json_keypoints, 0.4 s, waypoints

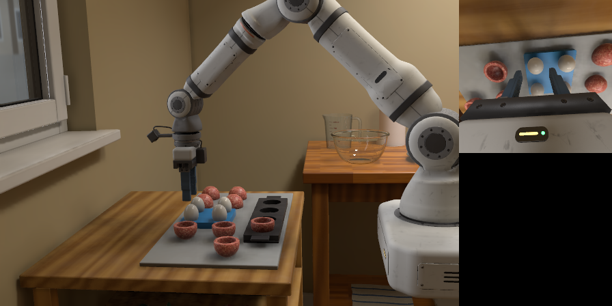R 620 -137 93, 1 0 -100, 2 -100 0, 51. Base. Camera 266 1190 440, 18 -97 -18, -98 -18 -4
{"arm": {"points": [619.4, -137.7, 213.4, 619.5, -102.1, 93.5, 620.8, -172.6, 93.3]}, "base": [0.0, 0.0, 0.000]}

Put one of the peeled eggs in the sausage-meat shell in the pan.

{"arm": {"points": [616.2, -158.3, 199.9, 617.7, -107.7, 85.5, 619.1, -177.7, 76.4]}, "base": [0.1, 0.0, 0.000]}
